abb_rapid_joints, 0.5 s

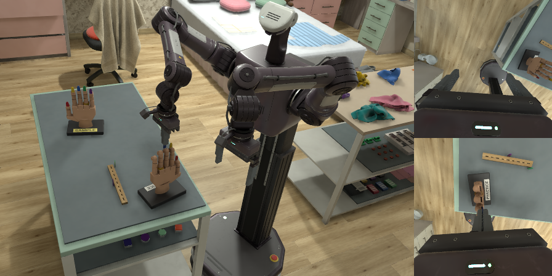R joints 130 31 -123 109 -69 28 -11, 460 -140 1107, 0 0 -100, -10 -99 0, 1. L joints 147 24 -140 81 -84 52 126, 526 245 1266, 0 0 -100, 0 -100 0, 110. Torso joints 800. Base. Camera 1215 741 1978, -60 -54 -59, -71 69 10
T_ROB_R: MoveAbsJ [130.3,30.8,-123.4,109.0,-69.0,28.1,-10.6], vmax, fine, tool0;
T_ROB_R: g_MoveTo 1.2;
T_ROB_L: MoveAbsJ [147.0,23.9,-139.6,80.5,-83.7,51.9,126.2], vmax, fine, tool0;
T_ROB_L: g_MoveTo 110.0;
Set_torso [799.9];
Set_base [0.0,0.0,0.0];

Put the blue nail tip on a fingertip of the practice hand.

T_ROB_R: MoveAbsJ [129.3,30.4,-123.6,108.8,-68.4,27.4,-10.8], vmax, fine, tool0;
T_ROB_R: g_MoveTo 0.2;
Set_base [0.1,0.0,0.0];
